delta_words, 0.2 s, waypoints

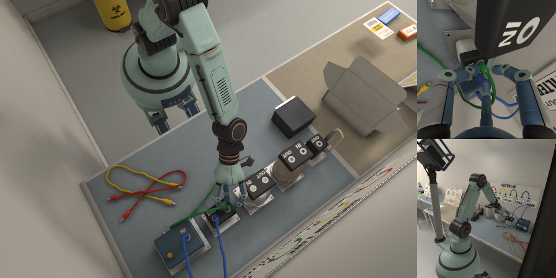R 49 863 170, 1 74 -67, 15 -67 -73, 26, tips 0 -22 146, 18 10 146, -18 10 146. Base. Camera 991, -1 91 41, 100 2 0

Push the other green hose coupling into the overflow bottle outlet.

R up 20 away 10 tipaway 0 open 5t500499500i502501500m497502500 B499500500
